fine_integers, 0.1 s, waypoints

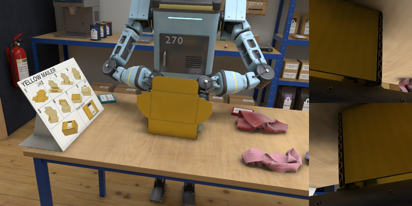R 482 -95 28, 62 -2 -79, 3 100 0, 9. L 486 115 26, 60 -2 -80, 2 100 -1, 9. Base. Camera 1557 100 571, -91 -15 -38, -18 98 3
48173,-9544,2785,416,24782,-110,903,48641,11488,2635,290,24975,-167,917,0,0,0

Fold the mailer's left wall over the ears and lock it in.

47927,-8297,2590,516,24848,-154,158,48972,12503,2425,489,24836,-200,7,-53,-3,2
